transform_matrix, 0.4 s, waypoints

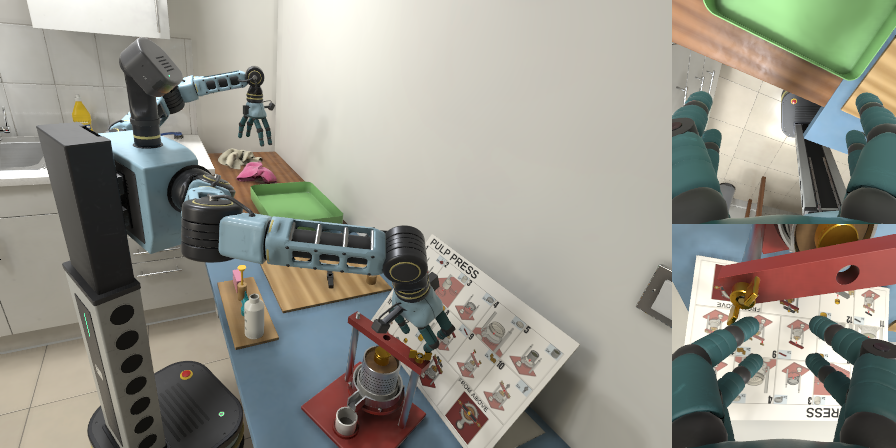R 196 -745 1026, 44 -10 -89, 22 97 0, 39, tips 18 -28 131, 19 28 131, -19 28 131, -19 -27 131. L 536 199 1131, 0 0 -100, 0 -100 0, 112, tips 19 66 131, 19 -66 131, -19 -66 131, -19 66 131. Base. Camera -354 -947 1508, 70 56 -45, 66 -75 10
right matrix: -0.869 0.222 0.442 0.196 0.199 0.975 -0.099 -0.745 -0.453 0.002 -0.892 1.026; gripper: 0.039; thumb: 0.018 -0.028 0.131; index: 0.019 0.028 0.131; middle: -0.019 0.028 0.131; ring: -0.019 -0.027 0.131
left matrix: 1.000 0.000 -0.002 0.536 0.000 -1.000 0.001 0.199 -0.002 -0.001 -1.000 1.131; gripper: 0.112; thumb: 0.019 0.066 0.131; index: 0.019 -0.066 0.131; middle: -0.019 -0.066 0.131; ring: -0.019 0.066 0.131
base: 0.000 0.000 0.000

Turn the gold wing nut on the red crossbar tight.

right matrix: -0.869 0.221 0.442 0.187 0.198 0.975 -0.100 -0.755 -0.453 0.001 -0.892 1.025; gripper: 0.043; thumb: 0.018 -0.031 0.132; index: 0.019 0.029 0.130; ring: -0.019 -0.028 0.131
left matrix: 1.000 0.000 -0.003 0.536 0.000 -1.000 0.001 0.199 -0.003 -0.001 -1.000 1.132
